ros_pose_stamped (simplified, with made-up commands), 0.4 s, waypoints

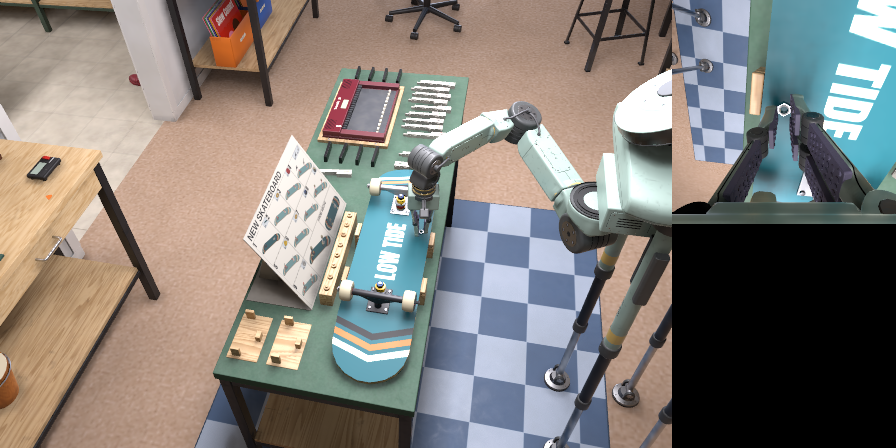R 656 -12 91, 1 1 -100, 99 17 1, 12. Base. Camera 530 1161 1346, 21 -66 -72, -97 -24 -7
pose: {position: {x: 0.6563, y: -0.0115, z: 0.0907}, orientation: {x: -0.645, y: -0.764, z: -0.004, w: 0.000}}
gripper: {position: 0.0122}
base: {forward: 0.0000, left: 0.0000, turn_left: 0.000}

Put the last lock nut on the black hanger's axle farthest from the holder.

pose: {position: {x: 0.7071, y: -0.0272, z: 0.1207}, orientation: {x: -0.660, y: -0.751, z: -0.024, w: 0.021}}
gripper: {position: 0.0004}
base: {forward: 0.0000, left: 0.0003, turn_left: 0.000}
